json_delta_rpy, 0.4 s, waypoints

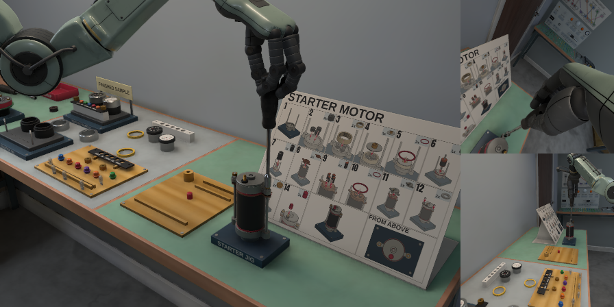R 741 103 341, 3 -2 -100, 86 -50 4, 18, tips 17 45 149, 27 77 150, 5 88 149, -16 63 142. Base. Camera 764 -689 580, -10 90 -42, 99 11 -1

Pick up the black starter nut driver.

{"arm": {"position": {"x": -0.5, "y": 0.7, "z": -2.6}, "rotation": {"roll": -0.3, "pitch": 0.0, "yaw": 4.5}, "grip": 0.03, "thumb": {"thumb_x": -0.5, "thumb_y": 7.9, "thumb_z": -2.4}, "index": {"index_x": -0.3, "index_y": -2.5, "index_z": -0.8}, "middle": {"middle_x": 1.1, "middle_y": -5.7, "middle_z": -1.1}, "ring": {"ring_x": 0.2, "ring_y": -1.0, "ring_z": -0.4}}, "base": {"forward": 0.1, "left": 0.0, "turn_left": 0.0}}
